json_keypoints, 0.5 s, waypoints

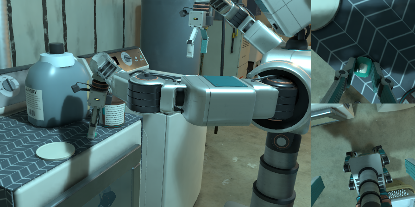R 418 -33 310, 0 0 -100, 0 -100 0, 144. L 678 335 30, 15 9 -98, 54 -84 0, 31. Camera -42 1180 509, 45 -84 -31, -88 -48 4
{"right": {"points": [417.6, -33.0, 430.2, 417.6, 49.0, 310.2, 417.6, -114.9, 310.2]}, "left": {"points": [660.4, 323.5, 148.1, 692.0, 313.5, 30.0, 664.6, 356.0, 29.9]}}

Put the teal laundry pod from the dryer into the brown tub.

{"left": {"points": [664.5, 287.4, 258.4, 695.5, 277.6, 140.3, 670.1, 318.9, 140.2]}}
